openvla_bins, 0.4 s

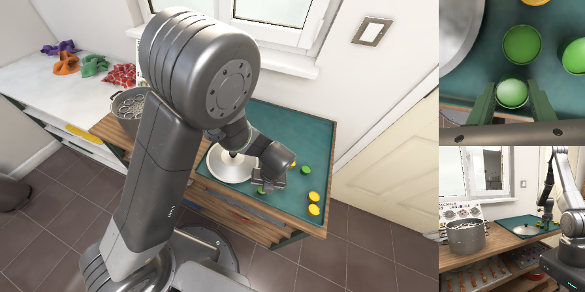R 166 168 666, 0 59 81, 99 13 -9, 38. Base. Camera 1446, 0 -59 -81

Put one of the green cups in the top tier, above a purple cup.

128 125 124 128 129 128 76 128 128 128
